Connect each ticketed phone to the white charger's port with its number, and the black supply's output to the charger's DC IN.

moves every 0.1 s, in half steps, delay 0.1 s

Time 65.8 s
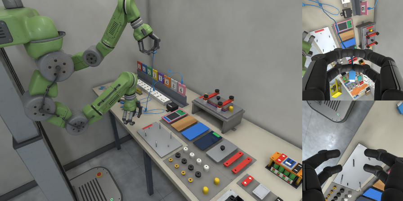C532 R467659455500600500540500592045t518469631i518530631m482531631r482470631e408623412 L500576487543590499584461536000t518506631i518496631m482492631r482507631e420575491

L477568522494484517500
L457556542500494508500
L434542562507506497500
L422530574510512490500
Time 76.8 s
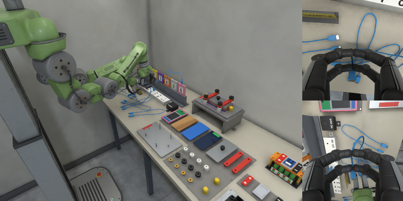C532 R489639514512599506425513435000t518492630i518505631m482507631r482492631e438604452 L461668548513599510566499425000t518506631i518496631m482492631r482507631e383614508

R498490498488400489500 L527456499529506469500
R498490498488402487500 L538442502537504458500
R505488497492414480500 L549434502544500452500
R515486495496430471500 L553430502548500446500
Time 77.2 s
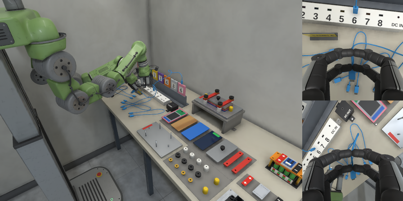C532 R489637514516599507485509402000t518492630i518505631m482507631r482492631e436601451 L468658549536589529562500422000t518506631i518496631m482492631r482507631e376618503

R530484494505450454500 L556428503548500444500
R540482494514468442500t500507496i500489493m500489493r500511493 L556428505548500442500
R546482493522480433500t500506496m500490494r500510494 L556428505548498442500
R550482494524486429500t500507496m500489493r500511493 L558430506548498442500
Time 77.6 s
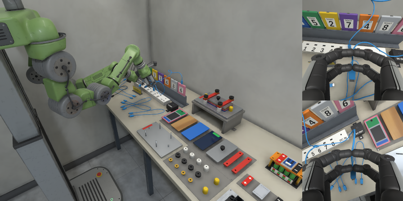C532 R496633514544588520521512403000t518492630i518505631m482507631r482492631e430608444 L480643550564555554563502423000t518506631i518496631m482492631r482507631e367624498

R550482494523490427500i500487491m500488492r500513492 L560434506546500444500
R552482494521492427500t500508495m500487492 L560446504543502447500
R554484495521492425500 L563478502537502458500
R554486495521494425500 L565518501527502469500
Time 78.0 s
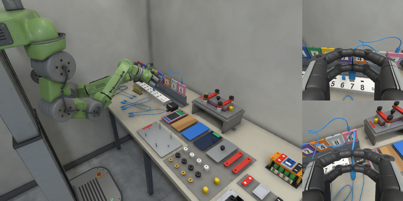C532 R508629513578552535535511407000t518493630i518505631m482507631r482492631e421621432 L493629552576510564564502423000t518506631i518496631m482492631r482507631e368630497

R552488494519496428500 L565562501516502483500
R548488495518496432500 L563590502506502491500
R535490499513496447500 L553598502503502496500
R522494500509498465500 L538590502500504500500
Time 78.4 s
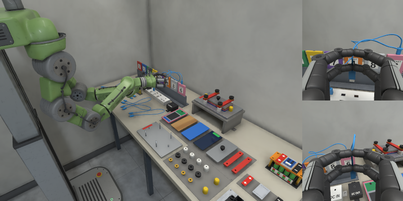C532 R519625512591506542542504409000t519493630i518506631m482507631r482492631e417631425 L506642552577495564564502423000t518506631i518496631m482492631r482507631e381634499

R510494500506500481500 L520572500
Rt500505497i500490494m500491495r500510495 L508556502
Rt500503498i500493496m500494497r500506497 L502538502500502500500
L500524502
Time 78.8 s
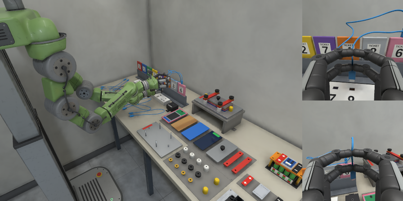C532 R521624512590495542542502409000t519492630i518506632m482507631r482492631e418634425 L511657552578495562563502422000t518506631i518496631m482492631r482507631e390631500

L500510500
Rt500504498 L498504500
hold
hold
hold
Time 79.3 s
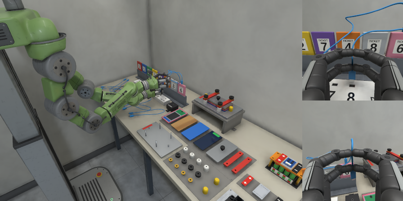C532 R522624512591495542542502409000t519492630i518506632m482507631r482492631e418634425 L511659553578495562562502422000t518506631i518496631m482492631r482507631e392631501

hold
L498496500
R496498499 L496496499
hold
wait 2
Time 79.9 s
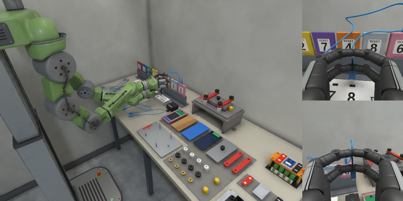C532 R521624512591495542542502409000t519492630i518506632m482507631r482492631e418634425 L511659553578495562562502422000t518506631i518496631m482492631r482507631e392631501

L498498500
L498500500
L498502500
L498506500498500498500
L498510498
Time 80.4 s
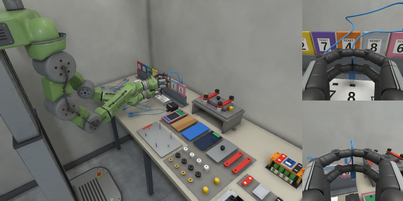C532 R521624512591495542542502409000t519492630i518506632m482507631r482492631e418634425 L511660553578495562562502422000t518506631i518496631m482492631r482507631e392631501

L496512497
L496512497
L498508500
L498508500
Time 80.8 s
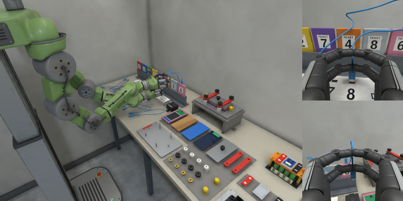C532 R521624512591495542542502409000t519492630i518506632m482507631r482492631e418634425 L511662552578495562562501422000t518506631i518496631m482492631r482507631e393630501

hold
hold
hold
hold
L498500500
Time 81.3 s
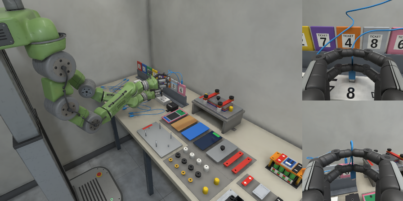C532 R521624512591495542542502409000t519492630i518506632m482507631r482492631e418634425 L511663553578495562562501422000t518506631i518496631m482492631r482507631e394629501

L498502500
hold
hold
L495506497
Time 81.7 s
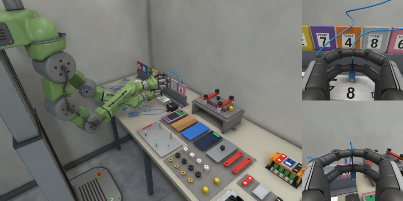C532 R521624512591495542542502409000t519492630i518506632m482507631r482492631e418634425 L511663553578494562562501422000t518506631i518496631m482492631r482507631e395629502

L491512494
L491520494
L491528496
L491532496
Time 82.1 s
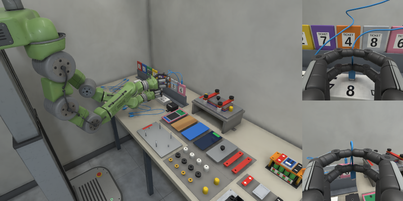C532 R521624512591494542542502409000t519492630i518506632m482507631r482492631e418634425 L510664552578493562562501422000t518506631i518496631m482492631r482507631e395629502

L491536496
hold
hold
L494520499
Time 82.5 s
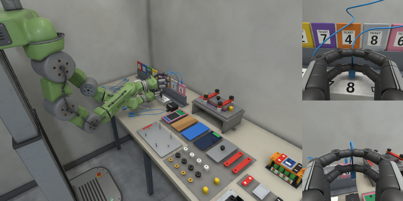C532 R521624512591494542542502409000t519492630i518506632m482507631r482492631e418634425 L510666552578493562562501422000t518506631i518496631m482492631r482507632e398627502

L494514499
L494504499
L496494499
L496490499
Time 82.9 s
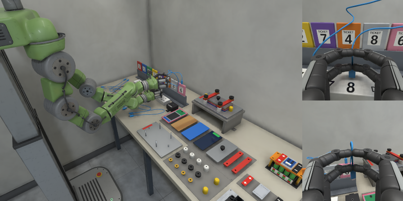C532 R521624512591495542542502409000t519492630i518506632m482507631r482492631e418634425 L510666552578494562562501422000t518506631i518496631m482492631r482507632e396629502

hold
hold
L496494499i500513492
L498496500t500496496i500508494m500509494r500491493
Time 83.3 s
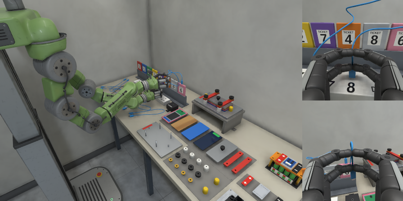C532 R521624512591495542542502409000t519492630i518506632m482507631r482492631e418634425 L510666552578495562562501422000t518506631i518496631m482492631r482507632e394630501

L498500500t500503498i500497498m500500497r500500497
L496502499t500508500i500490500m500493499r500507499
L491502494t500508501i500490501m500492500r500508500
L484502489t500506501r500509500
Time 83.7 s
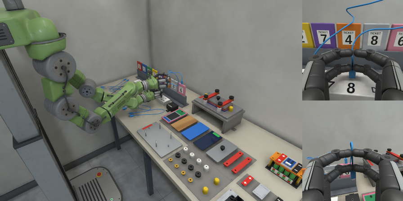C532 R521624512591495542542502409000t519492630i518506632m482507631r482492631e418634425 L509666552578494562562501422004t518511630i518491630m482490630r482510630e395629501

R500498502 L471498482r500506500
R500498508 L455492483498500502500m500499500r500501500
R507498528500504500500 L430488494497500504500
R516498552500508500500 L412478513497500505500
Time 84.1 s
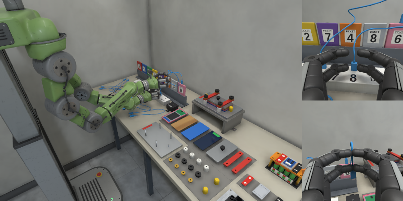C532 R522624514591495542542502409000t519492630i518506632m482507631r482492631e418634425 L503665549578496562562501422014t518515631i518485631m482485631r482517630e387633499

R528498585500512500500i500492495m500493496r500507496 L397474536494500509500r500499500
R535500609500514500500t500505497i500491494m500492495r500508495 L391468556494500509500
R539500620500514500500t500506496i500490493m500491494r500510494 L392466562494500509500
R538504614500514500500t500507496i500488492m500489493r500511493 L401468558494500509500
